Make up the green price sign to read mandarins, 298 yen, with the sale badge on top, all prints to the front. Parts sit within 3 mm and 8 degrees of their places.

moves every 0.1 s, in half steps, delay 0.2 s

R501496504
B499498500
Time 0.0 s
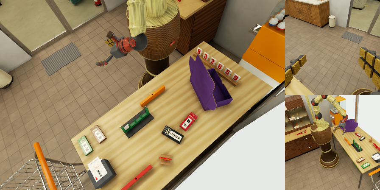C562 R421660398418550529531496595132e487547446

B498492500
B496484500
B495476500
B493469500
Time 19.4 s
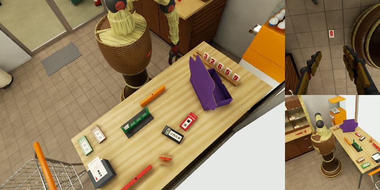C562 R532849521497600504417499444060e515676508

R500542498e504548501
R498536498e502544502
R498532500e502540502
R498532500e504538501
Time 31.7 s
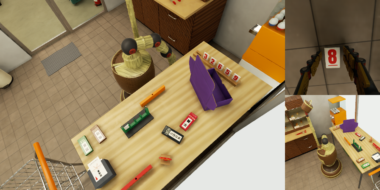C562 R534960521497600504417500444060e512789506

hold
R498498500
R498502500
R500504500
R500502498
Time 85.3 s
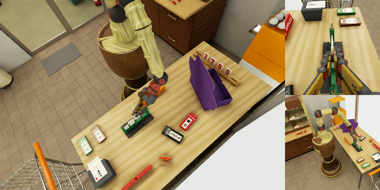C562 R458728333442567454438500579005e469596417

R500508502
R500508502
R498508502
R498508502
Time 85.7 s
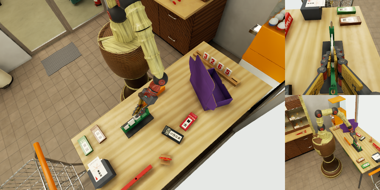C562 R458730333442567454438500579005e469597416

R499508504
R501508504
R499508504
R498508502
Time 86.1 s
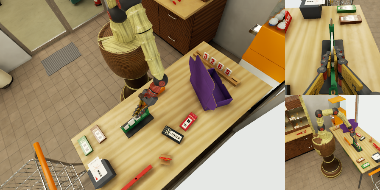C562 R458733333442567454438500579005e470599415

R498506502
R498504502
R498502502
R498502502
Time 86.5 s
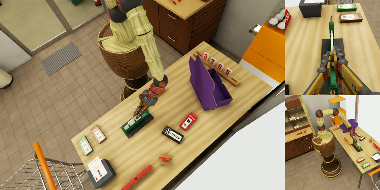C562 R458735333442567454438500579005e470601414

R501502504
R501504504
R500506502
R498498502
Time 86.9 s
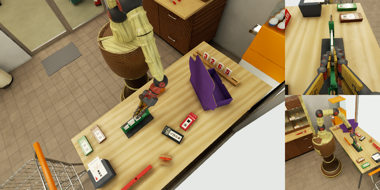C562 R458736333442567454438500579005e470601414

hold
hold
hold
hold
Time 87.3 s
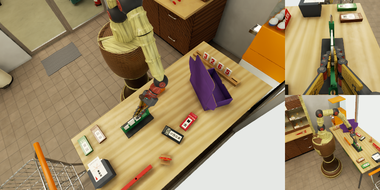C562 R458736333442567454438500578005e470601414

hold
R498496502500500500528
hold
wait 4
R501496504
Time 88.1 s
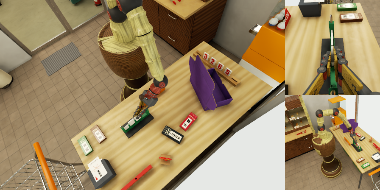C562 R458736333442568455438500578007e470601414

hold
hold
hold
R501484504
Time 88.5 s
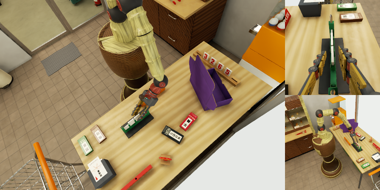C562 R458736333442568454438500579034e470601414

R506460509
R515438525502496498500
R523430550503492495500
R526440574503486495500
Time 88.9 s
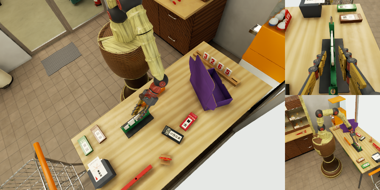C562 R458733333442567454438500578034e470599415

R529458590503482495500
R529478602505480497500
R532492606505478497500
R533500610504476499500
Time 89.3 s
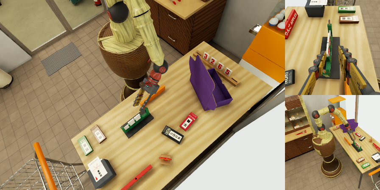C562 R464721347449570450431501572034e467586429

R535500609502474500500
R537500609500474500500e490484569
R542500606500474500500e489490566
R546502605500472502500e493492557
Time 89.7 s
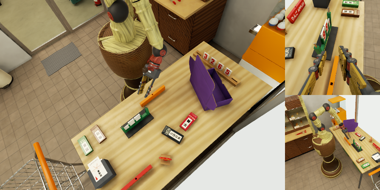C562 R470720368458571444420500559034e464580444

R552500602500472502500
R557500598502472500500
R563502595502472500500
R570502590504470499500
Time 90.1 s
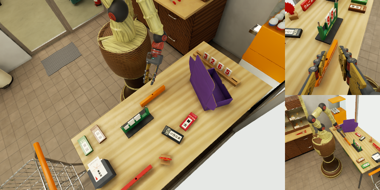C562 R480720389470570436410500543034e462578456

R575504585508470498500
R582504579512470498500
R587506574516470497500
R593506566518470496500
